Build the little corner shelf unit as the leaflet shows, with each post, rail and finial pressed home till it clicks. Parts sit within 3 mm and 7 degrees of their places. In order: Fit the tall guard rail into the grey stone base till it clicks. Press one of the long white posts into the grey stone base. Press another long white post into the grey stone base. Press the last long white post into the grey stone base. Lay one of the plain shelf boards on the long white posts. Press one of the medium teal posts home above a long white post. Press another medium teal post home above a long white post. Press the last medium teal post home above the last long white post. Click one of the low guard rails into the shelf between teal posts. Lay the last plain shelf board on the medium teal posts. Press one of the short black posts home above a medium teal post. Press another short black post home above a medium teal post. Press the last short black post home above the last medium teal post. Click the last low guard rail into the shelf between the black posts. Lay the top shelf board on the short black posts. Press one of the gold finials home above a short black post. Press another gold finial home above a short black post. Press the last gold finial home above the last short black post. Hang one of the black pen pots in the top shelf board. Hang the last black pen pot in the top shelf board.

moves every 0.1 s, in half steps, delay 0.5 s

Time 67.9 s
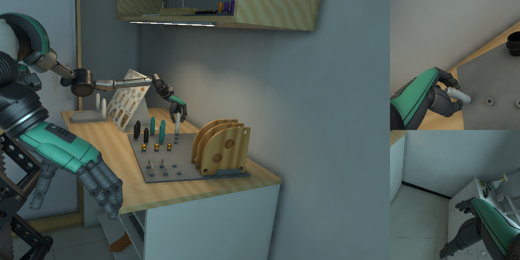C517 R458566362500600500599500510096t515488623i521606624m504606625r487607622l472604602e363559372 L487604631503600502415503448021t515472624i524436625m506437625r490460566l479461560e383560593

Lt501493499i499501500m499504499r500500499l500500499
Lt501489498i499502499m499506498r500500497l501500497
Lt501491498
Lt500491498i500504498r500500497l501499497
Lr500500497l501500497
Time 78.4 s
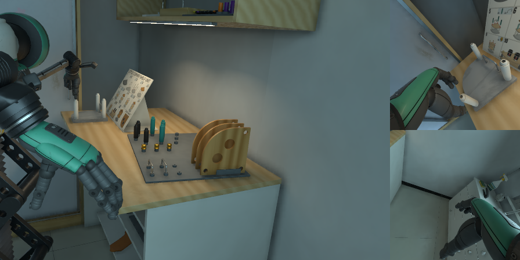C517 R458566362500600500599500510096t515488623i521606624m504606625r487607622l472604602e363559373 L351588660498600504538505407073t515497626i522407627m506412627r489458594l480464577e309573576

Ll500495497
L504500499499504501500l500497498
L512502495496510504500
L520502493493518507500
L529502490490526506500e506500510
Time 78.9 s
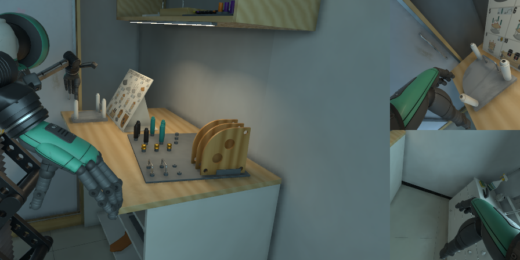C517 R458566362500600500599500510096t515488623i521606624m504606625r487607622l472604602e363559373 L351588660498600504538505407096t515512623i521394624m504394625r488396622l472399604e309573576

L538502488488536508500e511502512
L548504484487544509500e513500515
L552504480485552513500e512496519
L557502476485560516500e513494521
L561502472485566516500e514494522
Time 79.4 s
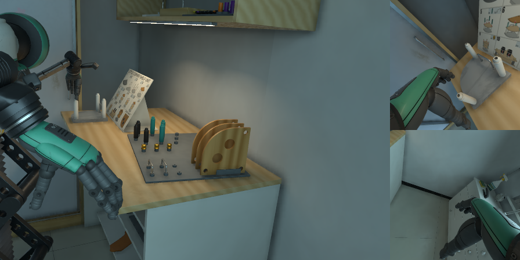C517 R457566362500600500599500510096t515488623i521606624m504606625r487607622l472604602e363559373 L354589658494600500527501404096t515513623i521394624m504394625r488393622l473399604e310573578

L566498468485574516500e516492524
L566498466486580518500e517492525
L566494463489588518500e518490527
L566494460491594516500e521490527
L568490459493600517500e521488530
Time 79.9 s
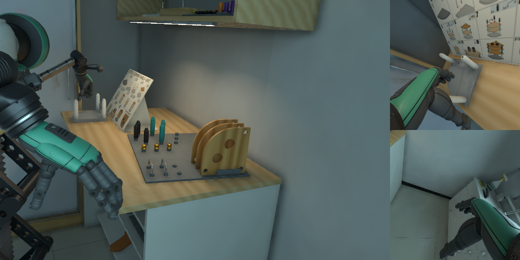C517 R458566362500600500599500510096t515488623i521606624m504606625r487607622l472604602e363559372 L367590653481598492480489403096t515513623i521394624m504394625r488393622l473399604e313572582

L568488456495604515500e522484531
L566486454498606513500e524484530
L565484453499610511500e524482530
L565484453502612509500e524482530
L562482453504612504500e524480530
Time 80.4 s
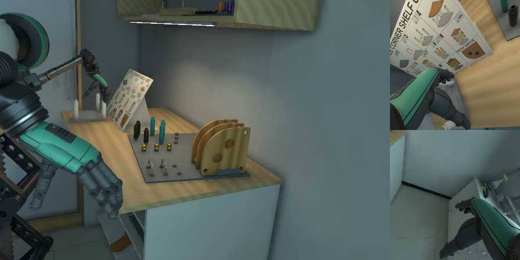C517 R458566362500600500599500510096t515488623i521606624m504606625r487607622l472604602e363559372 L384588644464593505421472445096t515513623i521394624m504394625r488393622l473399604e318569589

L560482450506612500500e524480527
L558480448506612498500
L556480445506610495500
L553480445505606490500
L550478442505602488500
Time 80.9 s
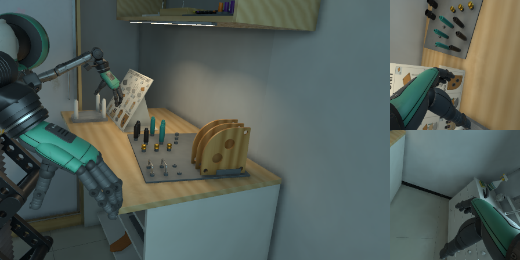C517 R458566362500600500599500510096t515488623i521606624m504606625r487607622l472604602e363559372 L401584634476589538413463532096t515513623i521394624m504394625r488393622l473399604e324564597

L544478442505598485500
L539478441502594482500e519474521
L533478441501590480500e514472519
L529478442501582480500e516474518
L524478446500576479500e516478515
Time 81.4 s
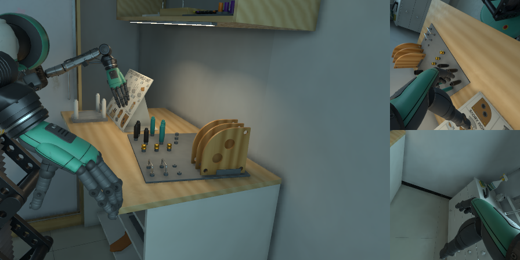C517 R458566362500600500599500510096t515488623i521606624m504606625r487607622l472604602e363559372 L417579620523587544472462588096t515513623i521394624m504394625r488393622l473399604e329558604

L520480450498568480500e515480514
L515480454497560481500e513480512
L512482457497554481500e512482511
L509484462497546484500e508484509
L506484468498538486500e508488506
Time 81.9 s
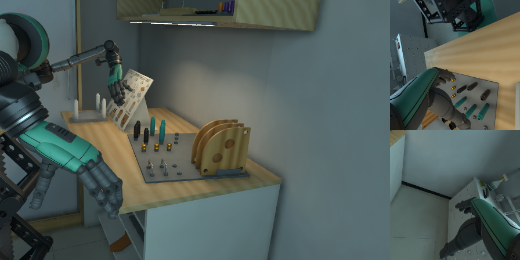C517 R458566362500600500599500510096t515488623i521606624m504606625r487607622l472604602e363559372 L427573605561578513534459585096t515513623i521394624m504394625r488393622l473399604e334552608

L504486475497530487500e507490505
L502490482496524490500e504492504
L501494486498516494500
L499496493499508496500
L500498497499504499500
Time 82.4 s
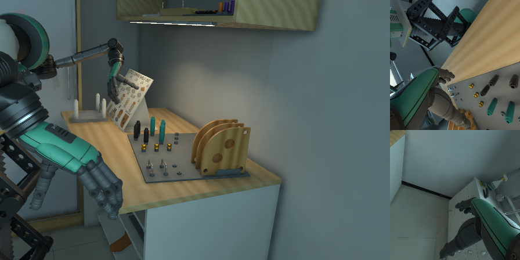C517 R458566362500600500599500510096t515488623i521606624m504606625r487607622l472604602e363559372 L431568593571568482561453564096t515513623i521394624m504394625r488393622l473399604e337548611

hold
hold
hold
L501502501500498500500
L510504502500492500500
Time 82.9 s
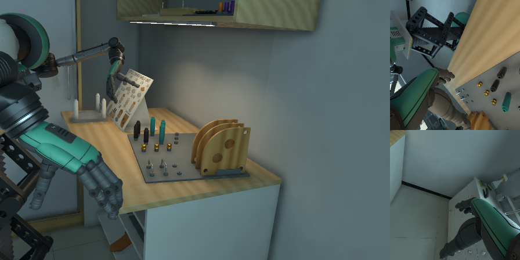C517 R458566362500600500599500510096t515488623i521606624m504606625r487607622l472604602e363559372 L431567590572564471566451556096t515513623i521394624m504394625r488393622l473399604e337547611

L522510504497482500500e507512496
L539514505493470501500e515522492
L553520506487460501500e522530489
L569522503484452501500e531534486
L584528498482446500500e539540481
L597530489480442499500e549542477
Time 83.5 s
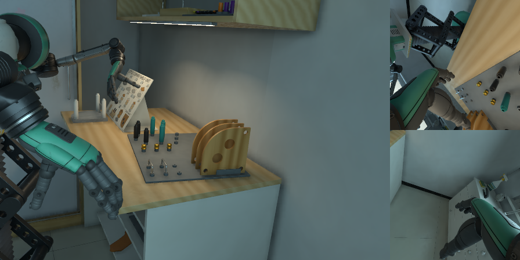C517 R457566362500600500599500510096t515488623i521606624m504606625r487607622l472604602e363559372 L433568590573564475563451560096t515513623i521394624m504394625r488393622l473399604e338547611

L609532478477438499500e558542475
L618532464479436497500e565540471
L623526449481438493500e571536469
L623516434482446489500e573528465
L615508419484454482500e571522466
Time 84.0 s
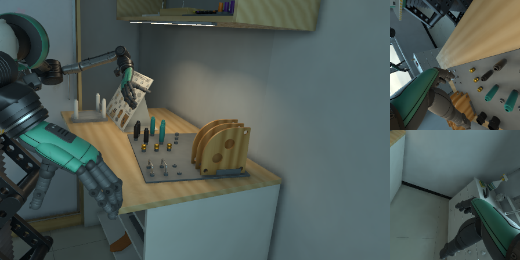C517 R458566362500600499599500510096t515488623i521606624m504606625r487607622l472604602e363559373 L452574591578563497533462586096t515513623i521394624m504394625r488393622l473399604e347556608

L607490407484464476500e569512466
L595478396485472474500e566508468
L583464394485482471500e561500470
L566464396486490472500e553498472
L549460405487496474500e544494477
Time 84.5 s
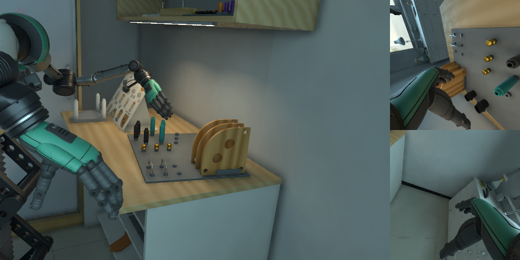C517 R458566362500600499599500510096t515488623i521606624m504606625r487607622l472604602e363559372 L482579578576560526486477596096t515513623i521394624m504394625r488393622l473399604e365563600

L536466420490500477500e534492484
L523474442493502483500e525494489
L510484467e513496494
L504494486499502496500
hold
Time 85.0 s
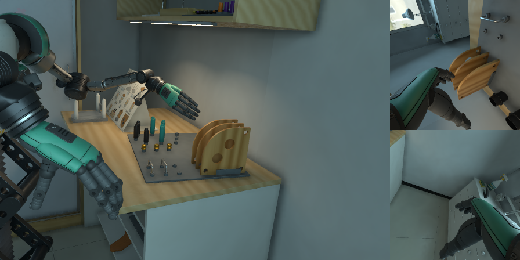C517 R458566362500600499599500510096t515488623i521606624m504606625r487607622l472604602e363559372 L502571553583547531468494594096t515513623i521394624m504394625r488393622l473399604e380563592

hold
hold
L499506501t500497501i500509502m500504500r500504500l499504502
L499514501t500491501i500514501m500509500r500509500l500509504
L499520501t499489501i500515501m500513500r500512500l500512504
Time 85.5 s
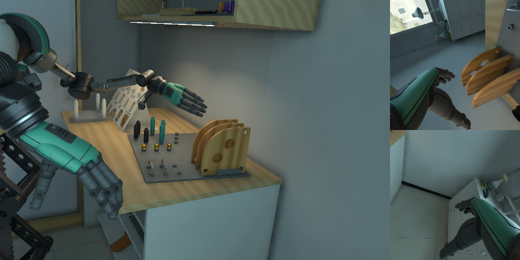C517 R458566362500600500599500510096t515488623i521606624m504606625r487607622l472604602e363559372 L506567544587541529468500595096t515513623i521394624m504394625r488393622l473399604e384563591

L500520500t499488500i500512500m500513500r500512500l500512502
L500520500t500488500i500512500m500512500r500512500l499511500
L500520500t500487500i500512500m500512500r500512500
L500520500t500487500i500512500m500512500r500512500l500509499
L499520501t500488500i500512500m500512500r500512500l500510500
L499520501t500489500i500511500m500512500r500512500l500506500
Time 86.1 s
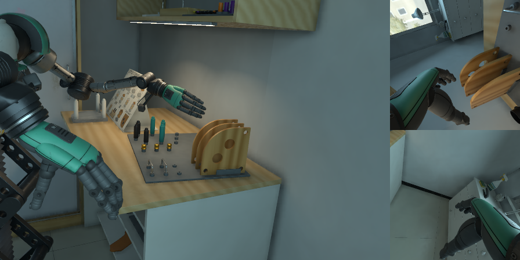C517 R458566362500600500599500510096t515488623i521606624m504606625r487607622l472604602e363559372 L505570545587541529468500595080t515503624i521410625m504405625r488404622l473412610e383564590

L499520499t500490500i500505500m500512500r500512500l500504500
L499518499t500491500i500503500m500505500r500505500l500502500
L499518499t500497500m500504500r500504500
L499520501t500496500
L500522500t500496499i500503499m500502500
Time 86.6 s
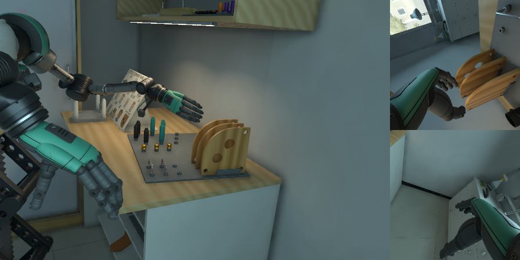C517 R458566362500600500599500510096t515488623i521606624m504606625r487607622l472604602e363559372 L505576545587541529468500595043t515484624i521429625m504424625r488423622l472428609e382565590

L500520500t500498500i500501500
L500518500t500496499i500503500m500501500
L499518501t500501500i500499500
L499520501i500499500
L500520500m500499500
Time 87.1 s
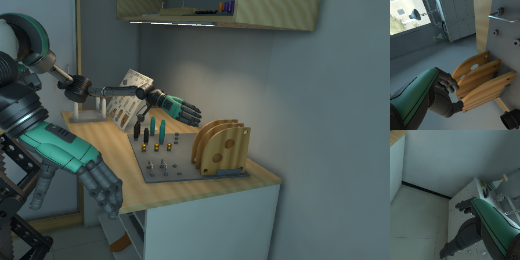C517 R458566362500600500599500510096t515488623i521606624m504606625r487607622l472604602e363559372 L505581544587541529468500595026t515474624i521433625m504433625r488433622l472431609e381566589

L500520500
L500520500
L499520501
L499518501
L499516501500502500500
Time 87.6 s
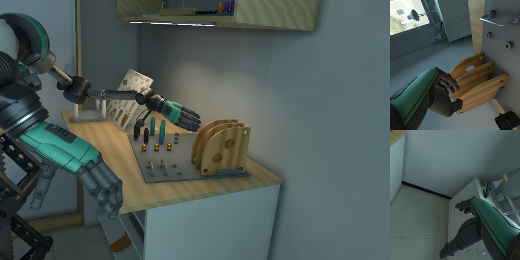C517 R458566362500600500599500510096t515488623i521606624m504606625r487607622l472604602e363559372 L505586544587541529469500595023t515472624i521434625m504434625r488433622l472431609e380568588

L499510499
hold
hold
hold
L515506505499500499500
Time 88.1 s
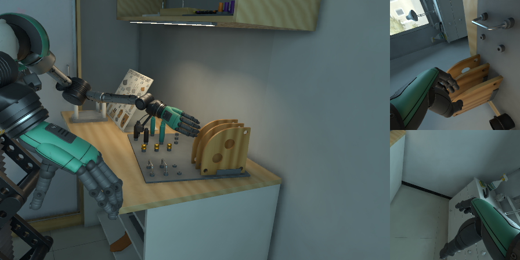C517 R458566362500600500599500510096t515488623i521606624m504606625r487607622l472604602e363559372 L505591545587541529469500595024t515473624i521434625m504433625r488433622l472431609e380568588

L529514509497500497500
L542520514
L547522517
L550522517
L549520518500498500500
L539516516
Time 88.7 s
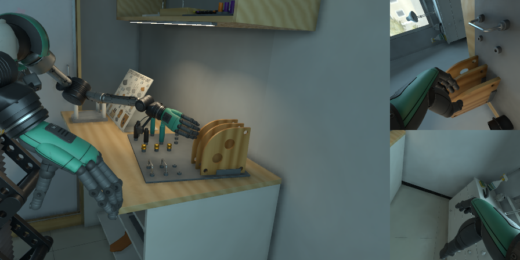C517 R457566362500600500599500510096t515488623i521606624m504606625r487607622l472604602e363559372 L507592545587540528469500595024t515473624i521434625m504433625r488433622l472431609e382567587

L529512514
L516506509
hold
hold
Lt500499500i500502500m500503500r500503500l500503500
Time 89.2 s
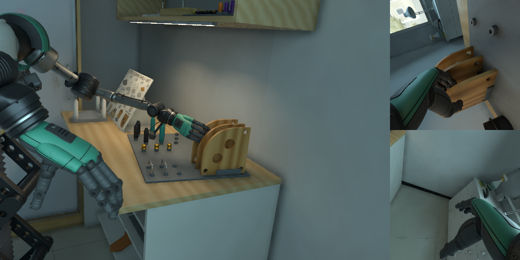C517 R458566362500600500599500510096t515488623i521606624m504606625r487607622l472604602e363559372 L519598548587540528469501595024t515473624i521434625m504433625r488433622l472431609e393560585

Lt500496500i500504500m500505500r500505500l500505500
Li500504500m500505500r500505500l500505500
Li500504500m500505500r500505500l500505500
Lt500497500i500504500m500505500r500505500l500505500
Li500505500m500505500r500505500l500505500
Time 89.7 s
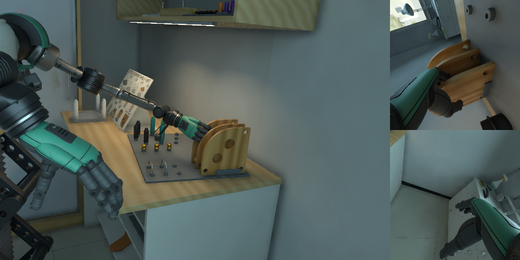C517 R458566362500600500599500510096t515488623i521606624m504606625r487607622l472604602e363559372 L522599549587540528469501595024t515473624i521434625m504433625r488433622l472431609e396556585

Lt500497500i500505500m500505500r500505500l500505500
Lt500497500i500505500m500505500r500505500l500505500
Lt500496500i500505500m500500499r500505500l501505500
Lt500501501i500505500m500499500r500504500l501504500
L500500500t501493498i499504498m500503499r500501499l500504500
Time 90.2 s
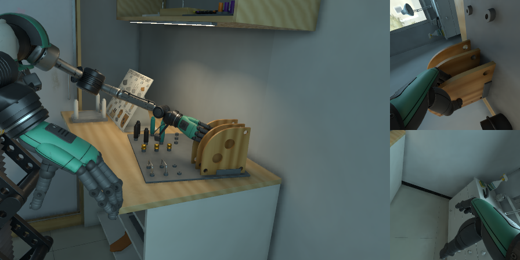C517 R458566362500600500599500510096t515488623i521606624m504606625r487607622l472604602e363559372 L522599549587540528469501595013t515468624i521440625m504441625r488441622l472439609e395556585

Lt502479492i499510495m500507498r500503498
Lt504467484i499516492m501510496r500505498
Lt504466483i499518492m501509496r501504498l501502499
Lt504466483m501510495r501505498
Li497518491
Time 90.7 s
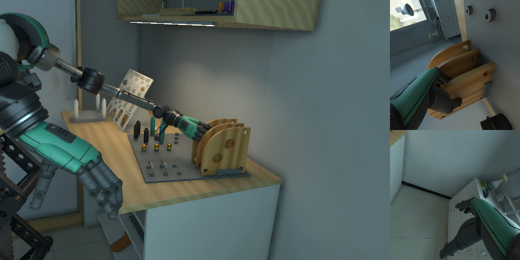C517 R458566362500600500599500510096t515488623i521606624m504606625r487607622l472604602e363559372 L521599549587540528470501595008t515467625i521446626m504444625r488447622l473447609e395556585

hold
hold
L499486501503504500500e500494506
L500470503508508503500e503476516
L500454503511512503500e506462522
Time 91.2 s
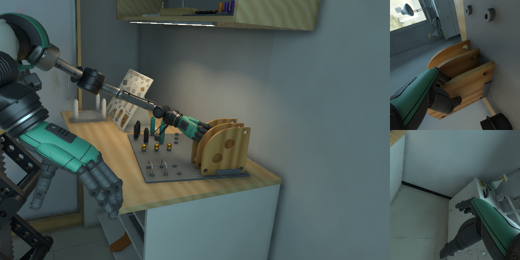C517 R458566362500600500599500510096t515488623i521606624m504606625r487607622l472604602e363559372 L522599549587540528470501595003t515464624i519446625m505446625r488447622l472448609e396556585

L497450503514512504500e507460523
L497448503511510503500
L499446501507508502500t501468484i499521490m500510495
L501432501
L500420500
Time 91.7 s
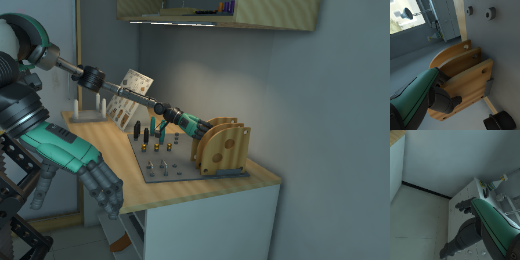C517 R458566362500600500599500510096t515488623i521606624m504606625r487607622l472604602e363559372 L522595550588540525474495597003t517464624i520446625m505447625r488448621l473449609e396552588

L500410500500500500500
L499412499
L499428499
L500452500
L500476500
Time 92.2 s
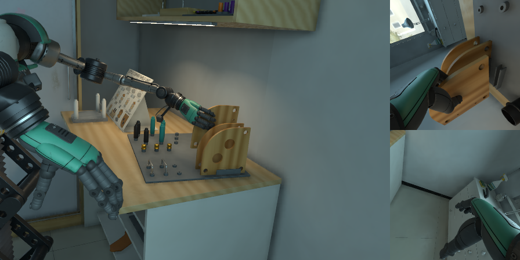C517 R458566362500600500599500510096t515488623i521606624m504606625r487607622l472604602e363559372 L521580550589540522480489597002t518463623i523445625m506447625r488449621l473450608e396545592

L500490500t499468484m499511494
hold
hold
hold
hold
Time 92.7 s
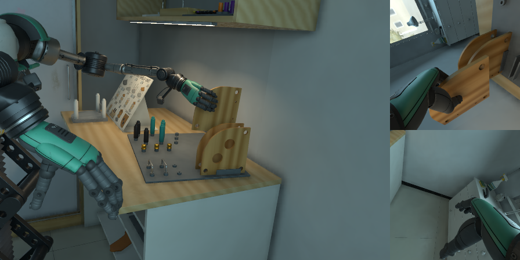C517 R458566362500600500599500510096t515488623i521606624m504606625r487607622l472604602e363559372 L521565550589540523480489597002t518463623i523445625m506447625r488449621l473450608e397539594

L499498499t498468484m501510495
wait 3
B499502500
Lt497469484 B496508501
B491516503
B487525505
B483532506
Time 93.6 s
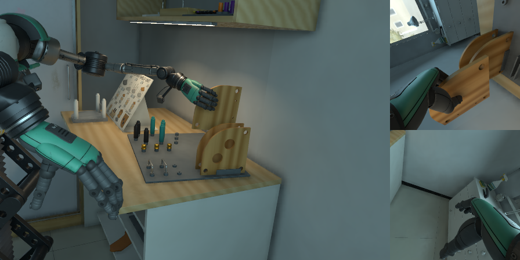C517 R458566362500600500599500510096t515488623i521606624m504606625r487607622l472604602e363559372 L521564550589540523480489597002t518463623i523445625m503447625r488449621l473450608e397539594

L495496507 B479539507
B476544508
Lt496469484m502511494 B474547509
B474549509
B474549509
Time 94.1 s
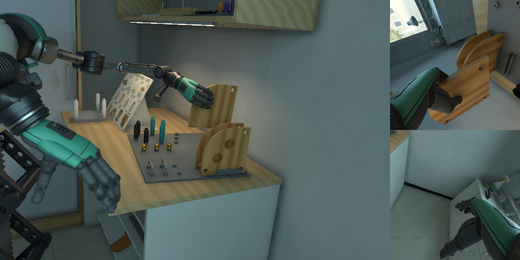C517 R454566372500600500599500511096t515488623i521606624m504606625r487607622l472604602e359559381 L515564560588540524479489597002t518463623i523445625m503447625r488449621l473450608e390539603

B475547508
B476542508
B479537507
B483531506
B488523504
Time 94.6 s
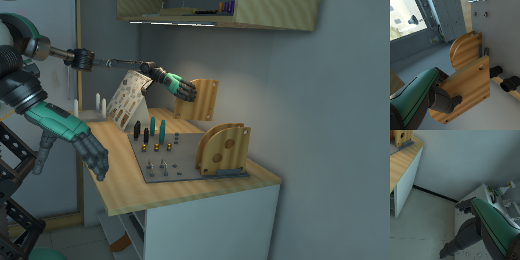C517 R442566397500600500599500514096t515488623i521606624m504606625r487607622l472604602e347559404 L498564588588540526476489596003t517464623i523445625m506447625r488449621l473450608e372539627

Lt495468484l502500500 B493514503
hold
hold
hold
hold
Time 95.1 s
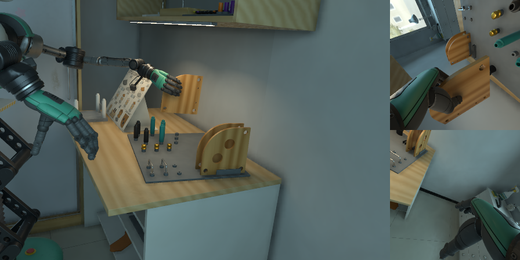C517 R432566416500600499599500517096t515488623i521606624m504606625r487607622l472604602e337559420 L484564608587540528474489596003t517464623i523445625m506447625r488449621l473450608e357539644

hold
hold
hold
hold
L477500500496498498500
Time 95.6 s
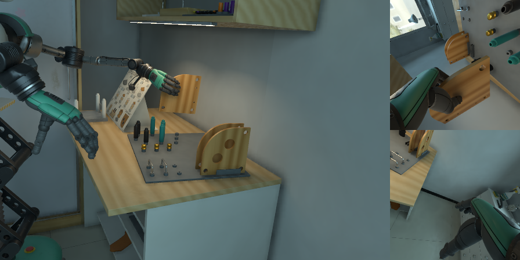C517 R432567417500600500599500517096t515488623i521606624m504606625r487607622l472604602e337559422 L483564609587540529474489596003t517464624i523445625m506447625r488449621l475449609e356539645

L450502501492494496500
L418506503485490494500t494468484m499511494r501503499l499500500
L402506500481488492500
L390508502480488490500
L388508503479488489500l501501499
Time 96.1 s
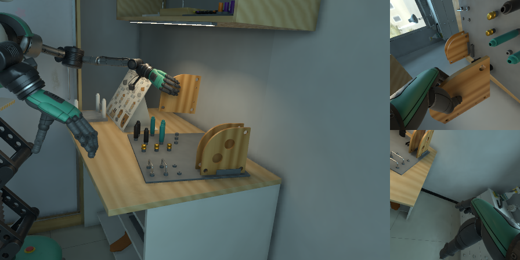C517 R432566417500600500599500517096t515488623i521606624m504606625r487607622l472604602e337559422 L482564609587540528473490596003t517464624i523445625m506447625r488449621l475449609e355540646

L388508503477488490500
L390506505477490490500
L398506509477490490500e393516509
L408508508480492490500e400508505
L417508507480494490500e405512495
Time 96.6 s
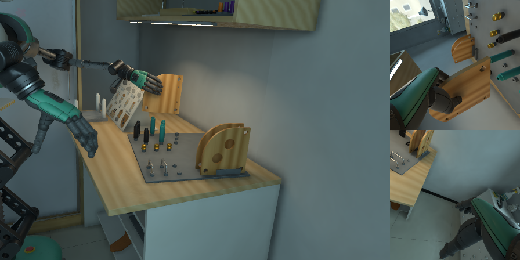C517 R432566418500600500599500517096t515488623i521606624m504606625r487607622l472604602e337559422 L458566611587539531463508593003t516464624i523446625m505447625r488448622l474449609e332547656

L422506507481494492500e407520484
L425506510481494492500e403532469
L419506517478494492500
L407508527474492490500
L397508537470492488500
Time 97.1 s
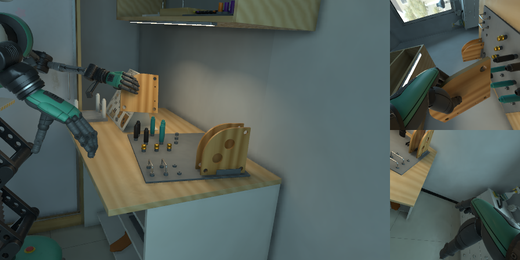C517 R432566418500600500599500517096t515488623i521606624m504606625r487607622l472604602e337559422 L433568613588537530458529586003t516464624i523446625m505447625r488448622l474449608e306550658

L393510545469490486500
L396510553468492485500
L401512559468492485500
L406512568467494483500
L409512576467494483500
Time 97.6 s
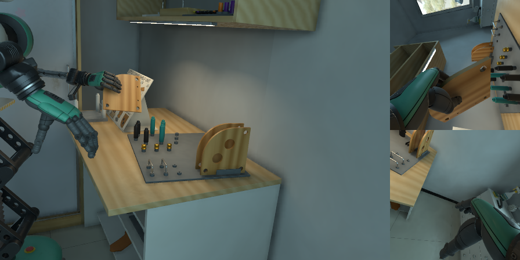C517 R432566418500600500599500517096t515488623i521606624m504606625r487607622l472604602e337559422 L411569618589536527457549576003t516464624i523446625m505447625r488448622l474449608e277558645

L414512582467496483500
L418512587467498483500
L424514592468498482500
L429514598467498480500l499500500e503520478
L435514602470498481500e513530487
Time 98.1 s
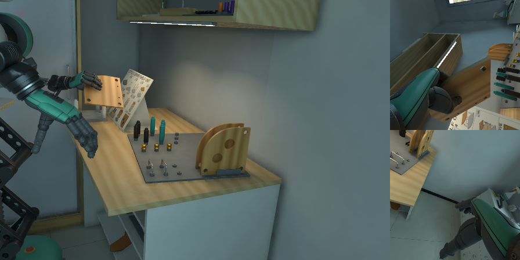C517 R432566417500600500599500517096t515488623i521606624m504606625r487607622l472604602e337559422 L386572632593531521462573557003t516464624i523446625m505447625r488448622l474449608e253556622

L439512603470500481500
L443512605471502479500t496468484l501501500
L445512609473502478500
L450516605476502478500
L455522598478500482500
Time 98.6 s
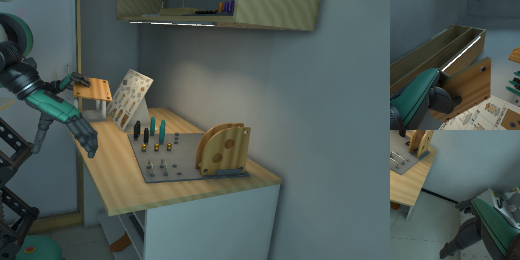C517 R432566418500600500599500517096t515488623i521606624m504606625r487607622l472604602e337559422 L367575654597522513475591534003t516464624i523446625m505447625r488448622l473448608e251557616

L466530574483500485500
L480538543
L492534516
hold
hold
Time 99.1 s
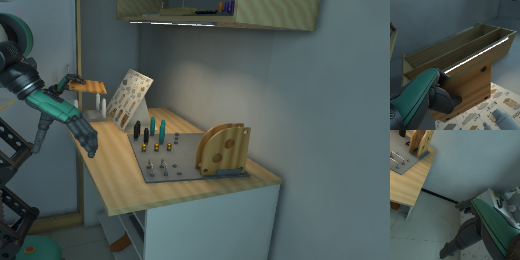C517 R432566418500600500599500517096t515488623i521606624m504606625r487607622l472604602e337559422 L354578678600507506492599513003t516464624i523446625m505447625r488448622l474448609e260562625

hold
hold
hold
hold
L500500503
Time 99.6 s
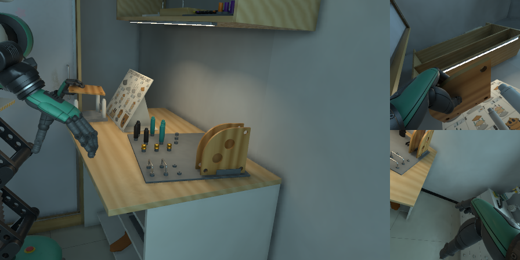C517 R432566418500600500599500517096t515488623i521606624m504606625r487607622l472604602e337559422 L352584683600504506496599509003t516464624i523446625m505447625r488448622l474448609e264566627

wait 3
L503504500496496501500
L504508499492490506500
L509514498489486509500
L509514498489486509500
L507514499492490506500
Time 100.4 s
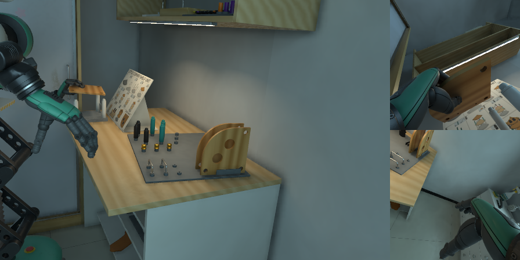C517 R432566418500600500599500517096t515488623i521606624m504606625r487607622l472604602e337559422 L352584683600504507495599509003t516464624i523446625m505447625r488448622l474448609e265566627

L503514500494492505500
L502514499
L500514500
L500514500
L499514498
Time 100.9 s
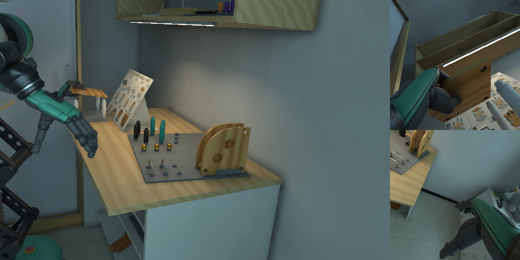C517 R432566417500600500599500517096t515488623i521606624m504606625r487607622l472604602e337559422 L354588684598511516489599501003t516464624i523446625m505447625r488448622l474448609e262566623

L499516498t497468485r501505498l501502499
L497518500
L497518500
L497516500t497467484i497518491r500503498
hold
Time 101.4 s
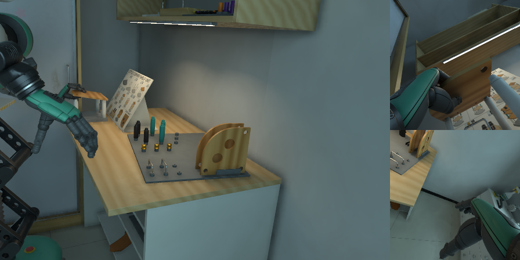C517 R432566417500600500599500517096t515488623i521606624m504606625r487607622l472604602e337559422 L354591684598512517488599499003t516464624i523446625m505447625r488448622l474448609e263568622

L498504501
Li499517492l499500500
hold
hold
Lt499482493i500509496m500506497r500502499
